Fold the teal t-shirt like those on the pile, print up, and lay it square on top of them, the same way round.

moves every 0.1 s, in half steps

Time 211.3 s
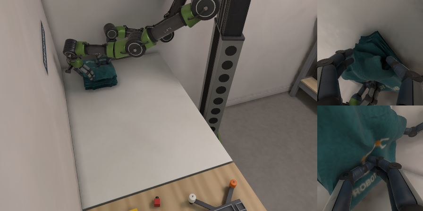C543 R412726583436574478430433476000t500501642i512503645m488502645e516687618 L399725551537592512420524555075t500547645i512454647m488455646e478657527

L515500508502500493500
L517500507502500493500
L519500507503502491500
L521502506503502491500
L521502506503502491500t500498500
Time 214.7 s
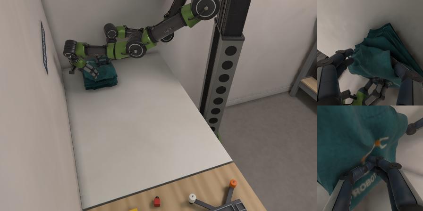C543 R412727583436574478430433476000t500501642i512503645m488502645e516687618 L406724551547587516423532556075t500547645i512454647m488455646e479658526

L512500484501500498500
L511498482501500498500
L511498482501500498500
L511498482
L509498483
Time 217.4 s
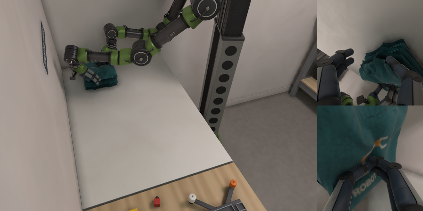C543 R412727583437574478430433476000t500501642i512503645m488502645e516687618 L411722537548586516424532556075t500547645i512454647m488455646e484665520

L504498480
L506498479
L506500479499500502500
L506500477497500505500
L504500478498500507500
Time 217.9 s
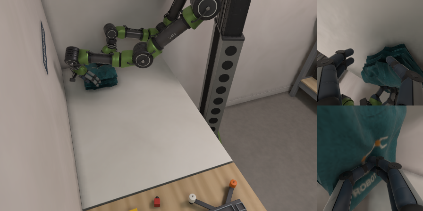C543 R412727583437574478430433476000t500501642i512503645m488502645e516687618 L412723533545588515423530556075t500547645i512454647m488455646e486667518

L504498480498500507500
L504498484
L503500489
hold
L501498496
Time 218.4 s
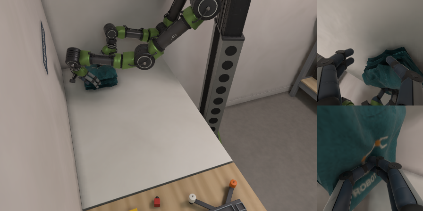C543 R412727583437574478430433476000t500501642i512503645m488502645e516687618 L412723530543589514422529555075t500547645i512454647m488455646e488669517

hold
hold
hold
L494500500499500502500
L487502500499500504500
L478502503498500507500
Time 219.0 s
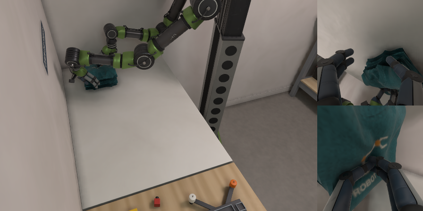C543 R412727583437574478430433476000t500501642i512503645m488502645e516687618 L410723529542590514422528555075t500547645i512454647m488455646e487668517

L475502506497500509500
L471502515497500511500
L471502521497500511500
L472502532497500509500
L476502539
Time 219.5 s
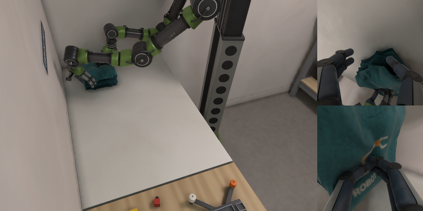C543 R412727583437574478430433476000t500501642i512503645m488502645e516687618 L404723533536592512420524555075t500547645i512454647m488455646e485666519

L479502546
L482502550
L484500551
L485500548
L488500543
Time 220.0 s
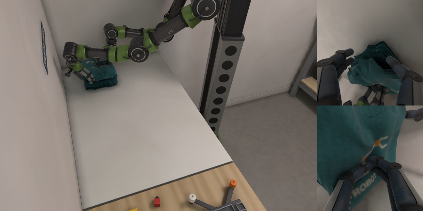C543 R412727583437574478430433476000t500501642i512503645m488502645e516687618 L400724543536593512420524555075t500547645i512454647m488455646e481661523

L488500537
L494500527
L496500520
hold
L500498506
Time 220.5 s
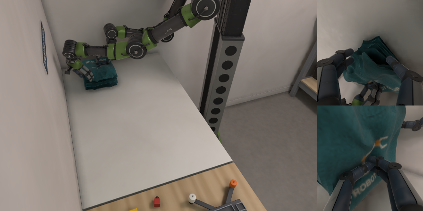C543 R412727583437574478430433476000t500501642i512503645m488502645e516687618 L399724547536593512420524555075t500547645i512454647m488455646e479659525

hold
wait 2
L502498499
L501496498
L501490496
L500486494
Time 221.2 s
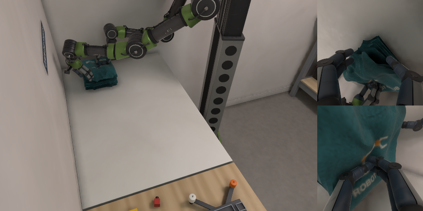C543 R412727583437574478430433476000t500501642i512503645m488502645e516687618 L399724547536593512420524555075t500547645i512454647m488455646e479658526

L500480494
L500476492
L500472487
L502468485500502500500
L504464484495510504500
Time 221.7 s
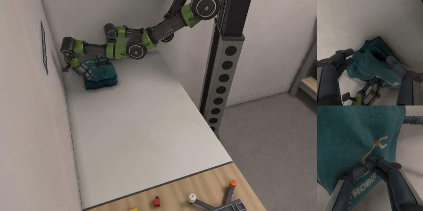C543 R412727583437574478430433476000t500501642i512503645m488502645e516687618 L398719545535593512420524555075t500547645i512454647m488455646e479659525

L505464484490520507500
L507466483485528511500
L512470484479536513500
L517474480477538515500
L523480478477540515500
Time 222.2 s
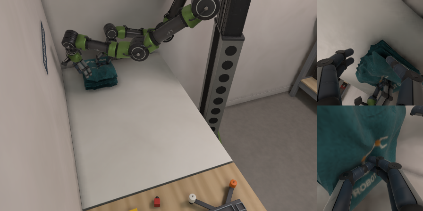C543 R412727583437574478430433476000t500501642i512503645m488502645e516687618 L400713541528596494431525568075t500547645i512454647m488455646e482662526

L528482477477540515500
L534484475476542516500
L538484474475542514500
L542486473475540514500
L546486471477540513500
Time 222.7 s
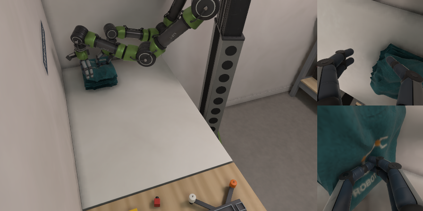C543 R412727583437574478430433476000t500501642i512503645m488502645e516687618 L405710535514596474447529580075t500547645i512454647m488455646e491671527

L548488473477540515500
L549490475477540515500
L548492479476540516500
L547494482475540514500
L545496484475540514500
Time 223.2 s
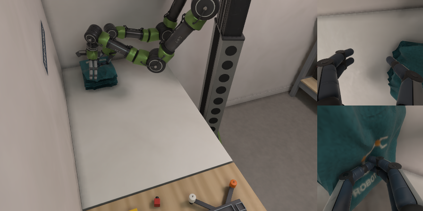C543 R412727583437574478430433476000t500501642i512503645m488502645e516687618 L414708530494591458467538587075t500547645i512454647m488455646e504681528

L543496489475540514500
L541498496476540516500
L540500500477540515500
L542502502477540515500
L545504505477542515500
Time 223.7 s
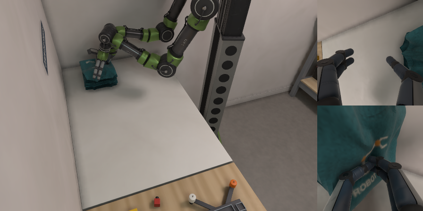C543 R412727583437574478430433476000t500501642i512503645m488502645e516687618 L422708529469580448489551585075t500547645i512454647m488455646e518688528

L548506506476542516500
L549506508476540516500
L552506511476540516500
L552506511476540516500
L554508513476540516500
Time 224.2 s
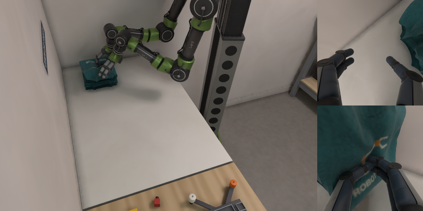C543 R412727583437574478430433476000t500501642i512503645m488502645e516687618 L432709531446566448506564577075t500547645i512454647m488455646e536694526

L552508513477540515500
L553508515477540515500
L551508516477540515500
L549510516476542516500
L546510515476542516500
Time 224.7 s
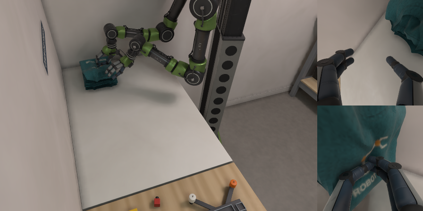C543 R412727583437574478430433476000t500501642i512503645m488502645e516687618 L440710533428553456517575564075t500547645i512454647m488455646e555696521

L545510516476540516500
L540510515477540515500
L538510516477540515500
L533510519477542515500
L529512520478542517500
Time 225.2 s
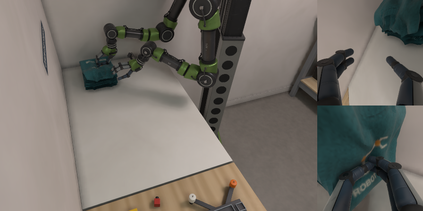C543 R412726583437574478430433476000t500501642i512503645m488502645e516687618 L448712537413539471524586545075t500547645i512454647m488455646e570694514

L526512523476542518500
L523512527476540518500
L520514532476540516500
L517514535477540515500
L514516538477542515500
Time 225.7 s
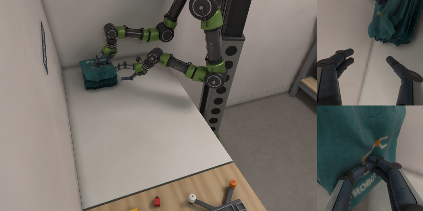C543 R412727583437574478430433476000t500501642i512503645m488502645e516687618 L452715544403524495523595521075t500547645i512454647m488455646e580691510

L510514541477542515500
L507514544477542515500
L505516544477540515500
L503516543481534514500
L502514541485528511500
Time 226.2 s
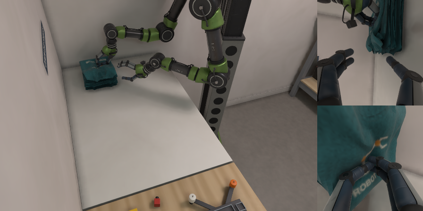C543 R412727583437574478430433476000t500501642i512503645m488502645e516687618 L453718553403515518516599501075t500547645i512454647m488455646e583690508

L501512537490518507500
L500510534
L499508530
L499506523
L500504519
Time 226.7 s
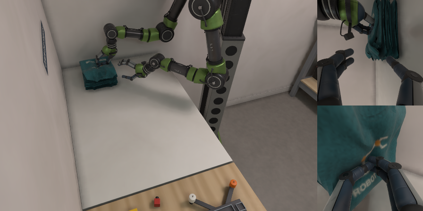C543 R412727583437574478430433476000t500501642i512503645m488502645e516687618 L452719558404514523513599497075t500547645i512454647m488455646e581691507

hold
L500502506
hold
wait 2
R501502502 L502498501
R501498502 L504496501
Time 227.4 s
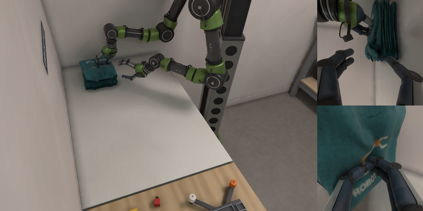C543 R412726583437574478430433476000t500501642i512503645m488502645e516687618 L452720560404514523513599497075t500547645i512454647m488455646e580691507

R502490501 L508496498
R502484501 L511494496
R504474501499500502500 L515492493
R507466502499500504500t500515491 L517490493
R511460503498500507500t500509495i500491495m500491495 L520488492
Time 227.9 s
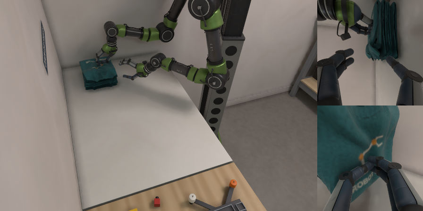C543 R412723583436574478430432476000t500501642i512503645m488502645e516687618 L454719559404514523514599497075t500547645i512454647m488455646e581690506

R516456505497500511500t500498500i500499499m500500499 L522486491499502498500
R521458506495500512500t500486503i500510501m500510501 L524484489498502494500
R526458509496500514500t500490503i500506502m500507502 L521482487498504492500
R528458510496500514500t500486503i500512502m500512502 L521482487497504490500
R533460513496500514500t500494501i500505501m500505501 L519482486497504490500
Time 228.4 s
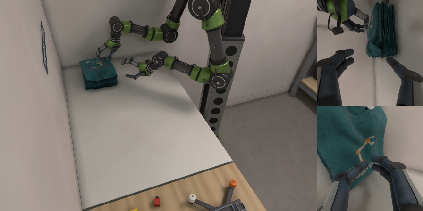C543 R417714584430567476436426478009t500486646i512513647m488513647e522690620 L458716556405518525518598495075t500547645i512454647m488455646e585689505

R538462514494500514500t500491500i500509500m500509500 L516482485496504489500
R542464514494500514500t500497500i500503500m500503500 L514480485496504489500
R545466516494500514500t500492500i500508500m500508500 L514480483496504489500
R545468516496500514500t500497500i500504500m500504500 L512480484497506490500
R545472516496500514500t500492500i500508500m500508500 L512480484497506490500
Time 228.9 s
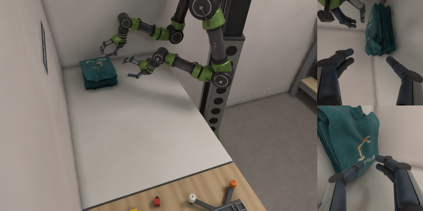C543 R425707587424559474444419481026t500478646i512521647m488521647e531693624 L461712553407526527525597493075t500547645i512454647m488455646e588688507

R544476514496500514500t500497500i500503500m500503500 L512480484495504491500
R544478514496500514500t500493500i500508500m500508500 L514478483495504489500
R544480514496500514500t500497500i500503500m500503500 L514478483496504489500
R545480516496500514500t500493500i500508500m500508500 L512476484497504490500
R545482516496500514500t500497500i500503500m500503500 L512476484497504490500
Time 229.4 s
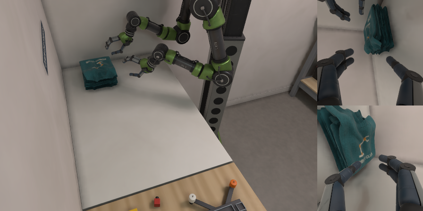C543 R433703590419551473452414483043t500469646i512529647m488529647e543695628 L463708550410533529532594489075t500547645i512454647m488455646e589688510

R547482517494500514500t500493500i500507500m500507500 L512476484497504490500
R549484516494500514500t500497500i500503500m500503500 L512476484496506489500
R549484516496500514500t500493500i500508500m500508500 L510476484496506489500
R549486516496500514500t500497500i500503500m500503500 L510476484497506490500
R547488517t500493500i500507500m500507500 L510476486497504490500
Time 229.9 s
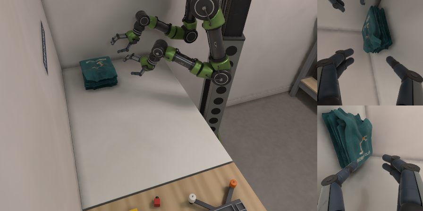C543 R442700593414543471460409486057t500463646i512536647m488536647e556696632 L465704547414540532538591486075t500547645i512454647m488455646e587689513

R545490516498500507500t500497500i500503500m500503500 L510478486498504492500
R538492514t500495500i500505500m500505500 L509482489498502494500
R530496510t500496500i500504500 L508484491
R523498508m500503500 L504488493
R516498504 L503492495
